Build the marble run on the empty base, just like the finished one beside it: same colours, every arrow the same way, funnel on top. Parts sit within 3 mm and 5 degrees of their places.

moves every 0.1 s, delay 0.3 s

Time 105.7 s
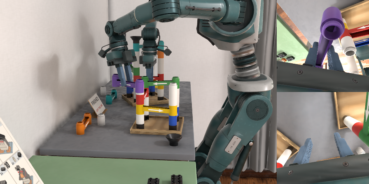C513 R513592659501600499483499401052e525508729 L490576595519595477576501565023e521506547

R500506500 L547486522500526499500
L549494522500525499500
L550499521500525499500
L548504520500524499500e487495523
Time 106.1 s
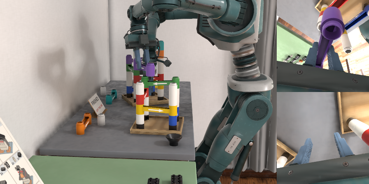C513 R513602659501600499483499401052e524514727 L507563604509595470595501531023e521498547

L542508517500521499500
L532512514500516499500
L520515510501511499500
L510512505501506499500
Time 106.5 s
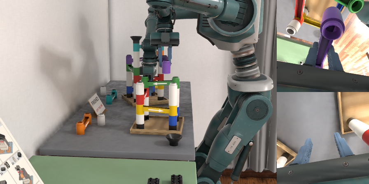C513 R513602659501600499483499401052e524514727 L528563612498595468600501495023e517495555

L504506502
hold
L500500500
hold
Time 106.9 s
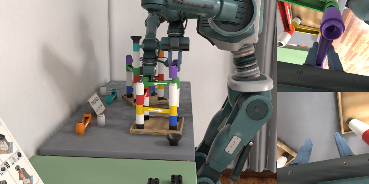C513 R513602659501600499483499401052e524514727 L535568615494595470598500480023e513498563

L500503500499500501500
L500509500498499501500
L500511500
L499510501499499500500
L499508501
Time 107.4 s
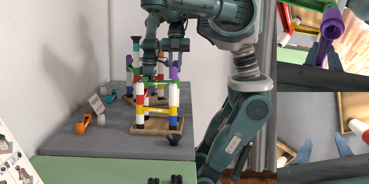C513 R513602659501600499483499401052e524514727 L535570615493595469598500481023e513498564

L500506500
L500505500
L500504500
L500504500
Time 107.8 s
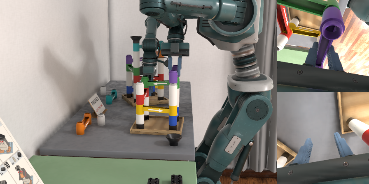C513 R513602659501600499483499401052e524514727 L535574616494594467598500482023e511501566

L500504500
L500503500
hold
hold
